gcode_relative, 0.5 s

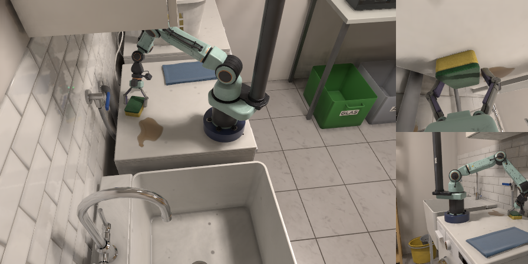R 150 -361 325, 52 26 -82, -45 89 0, 78. Camera 700 427 1215, -51 -41 -76, -62 78 0

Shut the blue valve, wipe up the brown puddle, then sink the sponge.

G91 G1 X0.0 Y0.0 Z0.0 A0.0 B0.0 C0.0 S40.9
